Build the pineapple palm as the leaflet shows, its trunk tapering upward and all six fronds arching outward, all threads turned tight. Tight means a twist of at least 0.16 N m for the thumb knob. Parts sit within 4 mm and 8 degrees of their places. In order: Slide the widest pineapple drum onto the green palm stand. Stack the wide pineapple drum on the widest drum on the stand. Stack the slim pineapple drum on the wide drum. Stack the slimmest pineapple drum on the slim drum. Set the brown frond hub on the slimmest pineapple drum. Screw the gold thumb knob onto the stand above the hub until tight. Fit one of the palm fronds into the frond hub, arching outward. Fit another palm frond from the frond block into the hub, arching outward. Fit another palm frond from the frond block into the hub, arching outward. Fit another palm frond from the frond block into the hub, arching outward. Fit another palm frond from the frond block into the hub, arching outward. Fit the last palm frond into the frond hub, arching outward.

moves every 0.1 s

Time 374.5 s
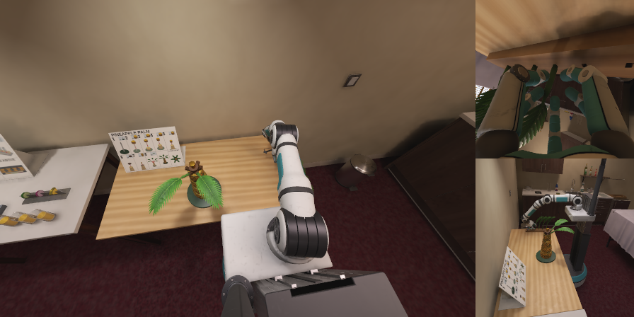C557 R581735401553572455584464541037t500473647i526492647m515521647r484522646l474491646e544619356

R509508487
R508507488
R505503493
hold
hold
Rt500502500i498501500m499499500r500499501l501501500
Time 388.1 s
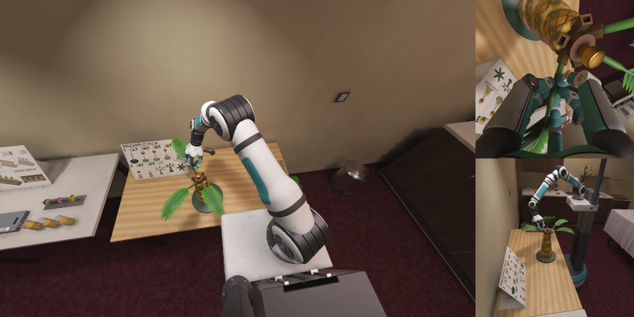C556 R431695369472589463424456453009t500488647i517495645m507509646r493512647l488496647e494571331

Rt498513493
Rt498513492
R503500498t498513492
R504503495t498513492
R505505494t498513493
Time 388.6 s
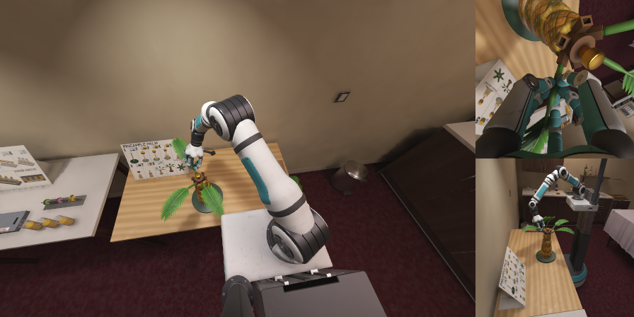C556 R432696368472589463424456453009t500488647i517495645m506509646r493512647l488496647e495571331

R505505494t498513493
R505504495500501500500t498513493
Rt498513492
Rt498513492
Rt498514492i493502498m490485488r507478486l521508484
Rt498514492
Rt499507496i496501499m495492495r504489494l511504493
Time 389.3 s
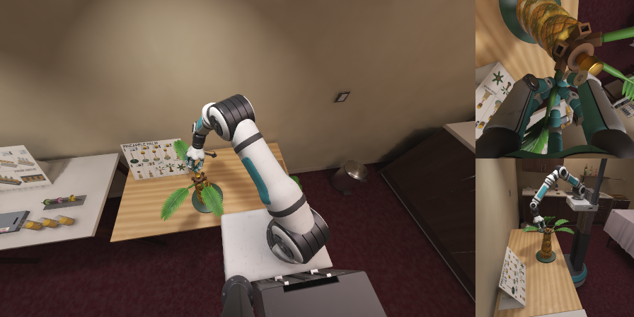C556 R433698366472589463423456454009t500488647i517495645m506509646r493512647l488496647e495571331

R501500498t500500499i500500499m500500501r500499500l501500500
Rt500499500i501500500m500501500r499500500l499500500
R501500499m500500499r499500499
Rt500499500i502499500m501500499r500500499l500500499
Rt500499500i502499500m501500499r500500499l500500499
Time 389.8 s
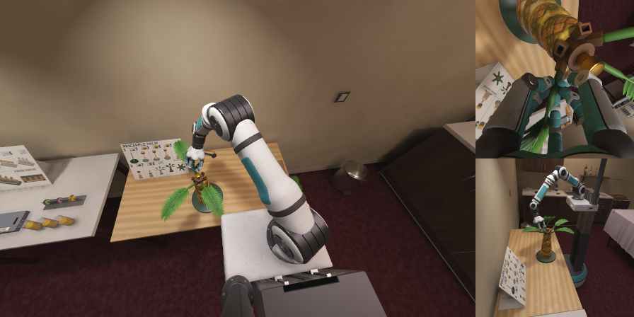C556 R433698366472589463423456454013t500486647i517495645m507511647r491514648l486495647e495571331

Rt500494499i506498500m504504499r497503499l496498499
Rt500490499i509497501m508509499r494507498l491497499
Rt500488500i512496502m508510501r491510499l486496499
Rm506508501r494507500l491497500
Rt500496501i505498501r497503501
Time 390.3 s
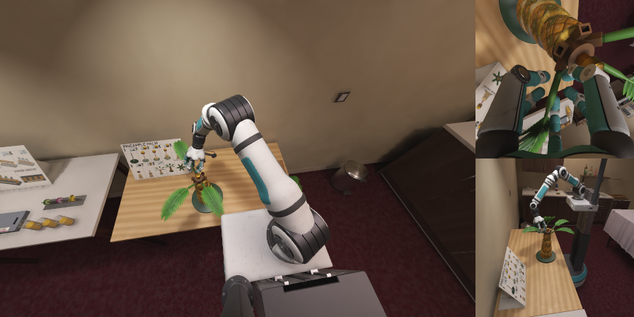C556 R433698366472589463423456454036t500474646i529491646m515520646r484522646l475492646e495571331

Ri501499500l500500501
Ri499500500
R504493498i498500500
R508484497i497501500
R511475497
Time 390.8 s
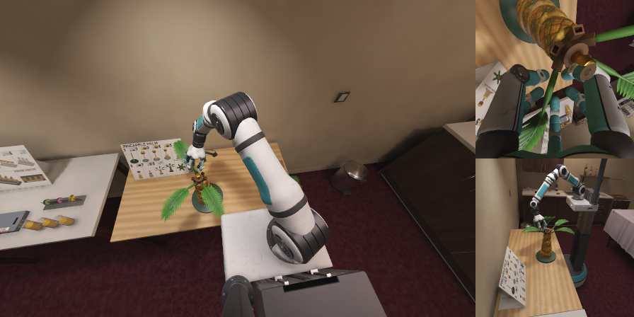C557 R435694366472589463423456454039t500472647i528491646m516522647r484522647l474492647e496568329

R513470497i497501500
R514468497
R514468496
R514469496
R514469497
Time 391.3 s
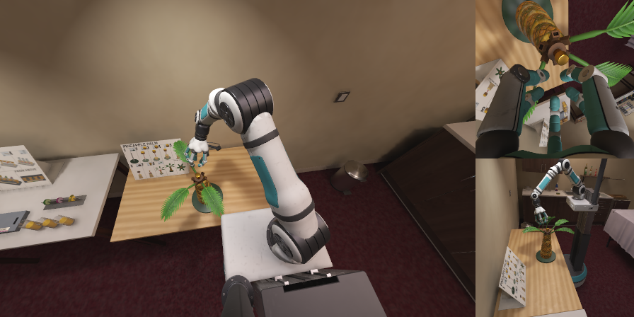C556 R442677365471589463423456454039t500472647i526492646m516522647r484522647l474492647e503556324

R514468497
R514468497499501499500
R517466500497505496500
R520463507495512492500
R524464514494518490500
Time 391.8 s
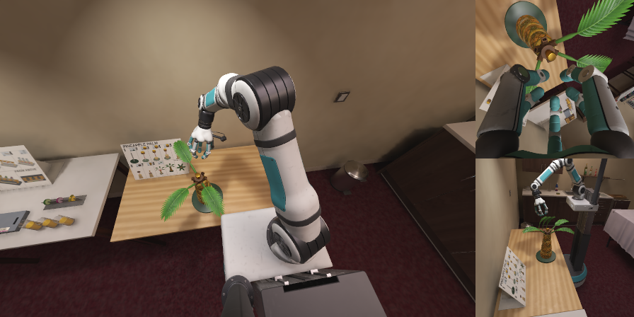C556 R451658367474589463414461466039t500472647i526492646m516522647r484522647l474492647e511546317

R525469520496522488500
R526477526498524488500
R525485530500525489500
R526493533502525489500
R526498536504525490500
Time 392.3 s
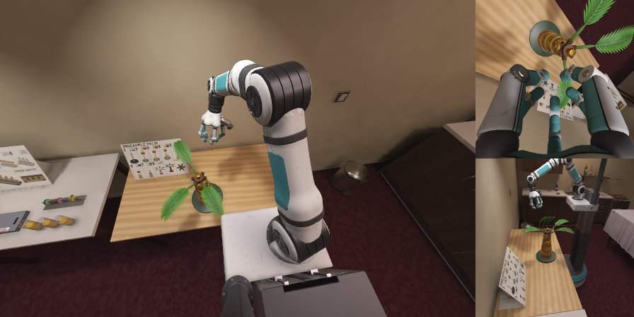C556 R464650383478594473403480511039t500472647i526492646m516522647r484522647l474492647e517544317

R527503538505526491500
R529507539506526491500
R531510538506526492500
R533512536506526493500
R535514532505526493500
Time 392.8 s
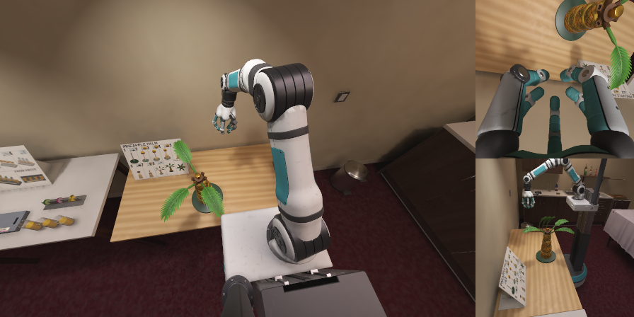C557 R481655405484598492418491556039t500472647i526492646m516522647r484522647l475492647e521547323

R536514527504525492500
R531513520503520493500
R522509512502514496500
R514505505501508498500
hold
